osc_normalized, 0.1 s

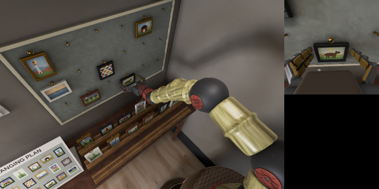R 880 -84 304, 96 -2 -27, -2 -100 1, 131. Base. Camera 257 293 1037, 49 -39 -78, -62 -79 1

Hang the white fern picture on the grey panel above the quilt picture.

[-0.086, 0.008, -0.001, 0.000, 0.000, 0.000, -0.99, 0.000, 0.000, 0.000]
